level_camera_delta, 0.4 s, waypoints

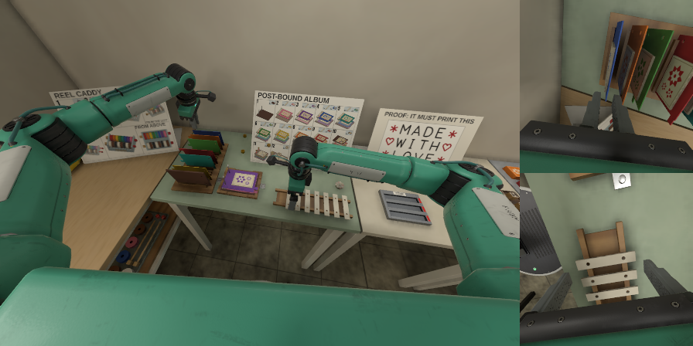R 120 541 351, 0 100 1, 19 -1 98, 110. L -280 444 645, -10 97 21, -11 20 -97, 18. Camera 1391, 0 77 64, 100 0 0

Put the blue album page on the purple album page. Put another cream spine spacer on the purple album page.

R492527502499500500500 L501549509500499500500
